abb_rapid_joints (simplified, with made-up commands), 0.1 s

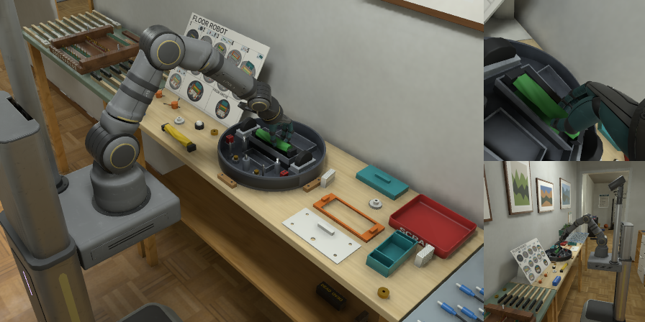R joints 2 29 -12 104 42 17 -48, 556 -68 76, -4 -1 -100, 100 1 -4, 21, tips 13 21 105, 18 54 106, 3 55 105. Torso joints 557. Base. Camera -352 -958 922, 53 61 -59, 76 -65 1
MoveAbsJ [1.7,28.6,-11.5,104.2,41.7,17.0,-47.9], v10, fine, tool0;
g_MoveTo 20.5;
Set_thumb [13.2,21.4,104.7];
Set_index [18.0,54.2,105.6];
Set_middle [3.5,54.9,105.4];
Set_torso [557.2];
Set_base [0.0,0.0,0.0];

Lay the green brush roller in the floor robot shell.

MoveAbsJ [3.2,28.7,-10.0,104.4,43.0,16.9,-49.2], v60, fine, tool0;
g_MoveTo 6.0;
Set_thumb [14.4,33.2,102.1];
Set_index [17.6,46.7,103.4];
Set_middle [3.6,51.3,104.3];
Set_base [0.0,0.2,0.0];
